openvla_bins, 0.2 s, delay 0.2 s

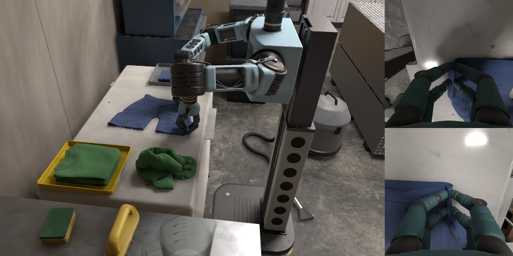R -41 -114 1432, -1 81 59, 98 11 -13, 0, tips 19 -8 131, 19 8 132, -19 8 132, -19 -8 131. L -13 4 1271, -1 81 58, -98 -11 13, 0, tips 18 15 129, 19 -1 130, -19 0 130, -19 16 130. Base. Camera 764, 1 -81 -59

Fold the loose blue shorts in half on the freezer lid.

128 126 127 128 128 128 0 128 128 128 128 128 128 128 128 128 128 128 128 127 125 126 128 128 128 0 128 128 128 128 128 128 128 128 128 128 128 128 128 128 128
